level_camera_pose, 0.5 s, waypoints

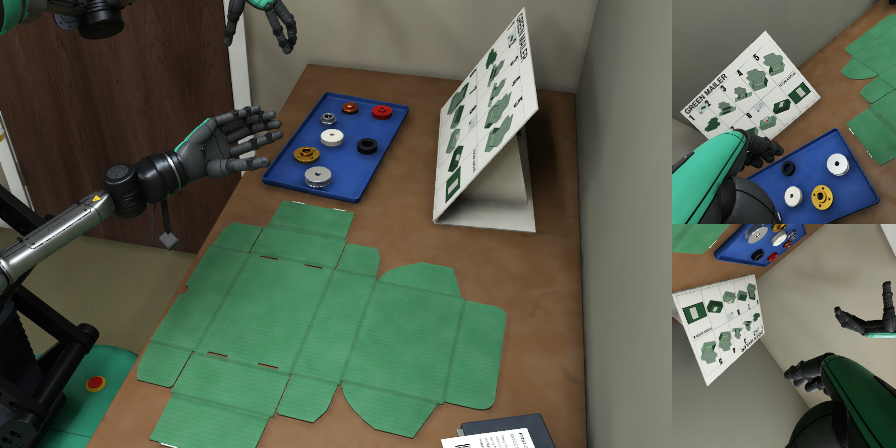R -103 605 921, 97 -24 -4, 8 17 98, 96, tips 15 -12 123, 21 106 124, 4 106 125, -13 107 122, -28 104 102. L -148 598 1260, 0 100 0, -97 0 22, 96, tips 15 12 123, 21 -106 124, 4 -106 125, -13 -107 122, -28 -104 102. Base. Camera 1656, 0 64 77, 100 0 0
R474651480597476496508517598096t500500500i500500500m500500500r500500500l500500500 L463649565500600500403500522096t500500500i500500500m500500500r500500500l500500500 B500500500

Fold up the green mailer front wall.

R478677425556566450582465546096
